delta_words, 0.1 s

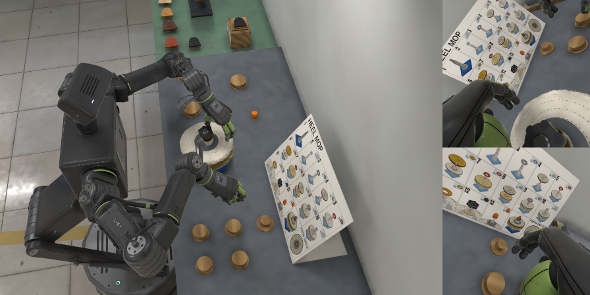R -7 1208 701, 3 100 2, 99 -3 -12, 62, tips 15 8 124, 24 85 125, 6 85 125, -10 41 66, -21 39 59. L -36 1203 964, 0 100 0, -84 0 55, 73, tips 11 -1 124, 23 -90 126, 6 -89 126, -10 -40 66, -21 -39 59. Base. Camera 2182, -2 80 60, 100 2 0

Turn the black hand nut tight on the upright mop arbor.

R right 1 near 1 open 1t500500500i500500500m500500500r500500500l500500500 L right 11 near 21 ccw 4 close 10t505490501i500500500m500500500r500500500l500500500 B500500500
